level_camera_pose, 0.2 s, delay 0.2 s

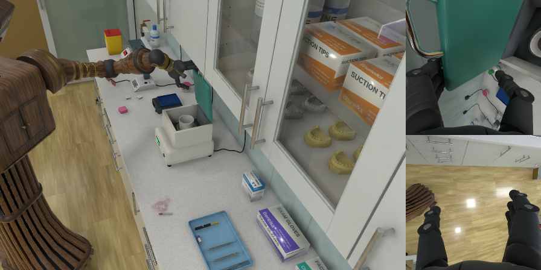R -555 834 653, 40 90 -14, 36 -30 -88, 126, tips 0 -75 145, 23 74 147, 0 74 147, -23 74 147. L -11 919 1527, 70 63 35, -56 78 -29, 87, tips 0 53 145, 23 -51 147, 0 -52 147, -23 -54 146. Camera 1308, 3 64 77, 100 -4 0
R361708413540590486536470412126t500500500i500500500m500500500r500500500 L497730632570563535444578471087t500500500i500500500m500500500r500500500

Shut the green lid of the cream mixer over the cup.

L480736624557574535437567461085m500502500r500505501
